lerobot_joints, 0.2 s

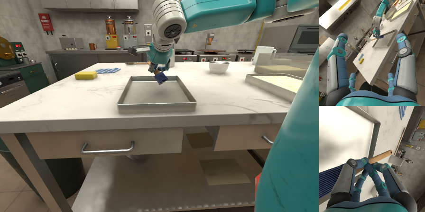R joints 47 81 -55 123 -148 84 -45, 496 -455 91, 63 -46 -63, 2 -80 60, 0, tips 0 -19 125, 0 0 119, 0 -13 112, -15 0 121. L joints 24 29 1 121 -78 69 -126, 402 127 227, 13 -99 -7, -99 -13 -2, 126, tips 0 73 123, 73 0 123, 0 -73 123, -73 0 123. Torso joints 462. Camera 137 -69 185, 59 -67 -45, -75 -66 0
{"right_j1.pos": 47.5, "right_j2.pos": 81.2, "right_j3.pos": -54.8, "right_j4.pos": 123.3, "right_j5.pos": -148.4, "right_j6.pos": 83.8, "right_j7.pos": -44.9, "right_grip.pos": 0, "right_thumb_x.pos": 0.0, "right_thumb_y.pos": -19.0, "right_thumb_z.pos": 125.3, "right_index_x.pos": -0.2, "right_index_y.pos": 0.0, "right_index_z.pos": 119.1, "right_middle_x.pos": 0.0, "right_middle_y.pos": -13.4, "right_middle_z.pos": 112.2, "right_ring_x.pos": -15.5, "right_ring_y.pos": 0.0, "right_ring_z.pos": 120.6, "left_j1.pos": 24.4, "left_j2.pos": 29.5, "left_j3.pos": 0.7, "left_j4.pos": 120.7, "left_j5.pos": -77.6, "left_j6.pos": 69.1, "left_j7.pos": -126.3, "left_grip.pos": 100, "left_thumb_x.pos": 0.0, "left_thumb_y.pos": 72.7, "left_thumb_z.pos": 123.1, "left_index_x.pos": 72.8, "left_index_y.pos": 0.0, "left_index_z.pos": 123.1, "left_middle_x.pos": 0.0, "left_middle_y.pos": -72.8, "left_middle_z.pos": 123.1, "left_ring_x.pos": -72.8, "left_ring_y.pos": 0.0, "left_ring_z.pos": 123.1, "t1.pos": 462.2}

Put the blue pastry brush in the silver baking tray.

{"right_j1.pos": 45.6, "right_j2.pos": 80.7, "right_j3.pos": -55.8, "right_j4.pos": 132.6, "right_j5.pos": -151.5, "right_j6.pos": 88.4, "right_j7.pos": -41.2, "right_grip.pos": 0, "right_thumb_x.pos": 0.0, "right_thumb_y.pos": 2.9, "right_thumb_z.pos": 113.8, "right_index_x.pos": -14.1, "right_index_y.pos": 0.0, "right_index_z.pos": 108.0, "right_middle_x.pos": 0.0, "right_middle_y.pos": -16.4, "right_middle_z.pos": 109.5, "right_ring_x.pos": 1.2, "right_ring_y.pos": 0.0, "right_ring_z.pos": 111.1, "left_j1.pos": 24.4, "left_j2.pos": 29.5, "left_j3.pos": 0.6, "left_j4.pos": 120.7, "left_j5.pos": -77.7, "left_j6.pos": 69.0, "left_j7.pos": -126.3, "left_grip.pos": 100, "left_thumb_x.pos": 0.0, "left_thumb_y.pos": 72.7, "left_thumb_z.pos": 123.1, "left_index_x.pos": 72.8, "left_index_y.pos": 0.0, "left_index_z.pos": 123.1, "left_middle_x.pos": 0.0, "left_middle_y.pos": -72.8, "left_middle_z.pos": 123.1, "left_ring_x.pos": -72.8, "left_ring_y.pos": 0.0, "left_ring_z.pos": 123.1, "t1.pos": 462.3}
